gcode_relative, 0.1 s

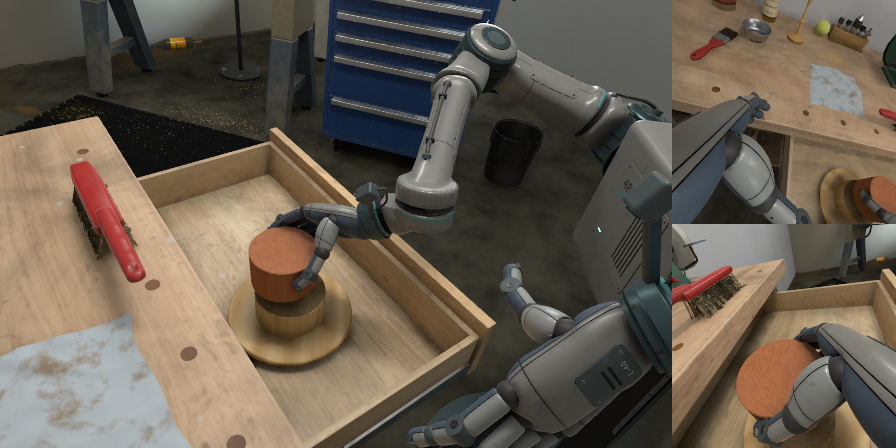R 608 88 130, 55 53 -64, 64 -76 -8, 93, tips 15 -2 123, 21 109 115, 4 107 122, -13 105 119, -28 102 98. L 408 315 290, 56 -57 -61, -45 -82 35, 93, tips 15 37 105, 21 -130 99, 4 -132 103, -13 -133 99, -32 -124 77. Camera 501 564 621, 6 -76 -65, -99 -14 7

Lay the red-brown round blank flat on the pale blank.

T1 G91 G1 X-2.1 Y1.9 Z-0.3 A0.0 B0.0 C0.0 S79.6
